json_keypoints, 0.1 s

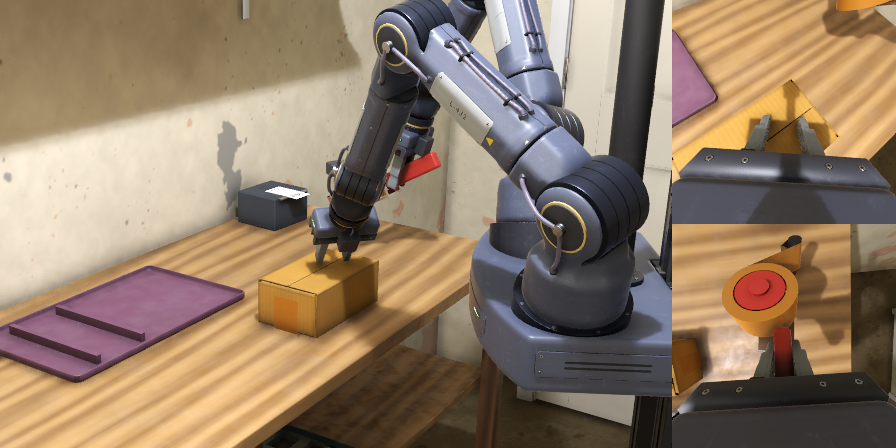R 285 -557 155, 23 -12 -97, -50 -87 -1, 22. L 402 -264 96, 21 -59 -78, -94 -34 0, 39. Base. Camera 339 1385 691, 3 -95 -31, -100 -4 2
{"right": {"points": [257.8, -542.3, 271.1, 295.7, -539.0, 155.4, 274.8, -575.3, 155.0]}, "left": {"points": [377.4, -193.4, 190.1, 374.3, -273.7, 96.1, 430.2, -253.7, 96.0]}, "base": [0.0, 0.0, 0.000]}

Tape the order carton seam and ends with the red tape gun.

{"right": {"points": [288.6, -519.8, 304.1, 311.7, -518.2, 186.0, 301.8, -535.8, 185.5]}, "left": {"points": [377.7, -192.7, 186.4, 374.2, -272.2, 91.6, 430.6, -251.8, 91.5]}, "base": [0.1, -0.1, 0.000]}
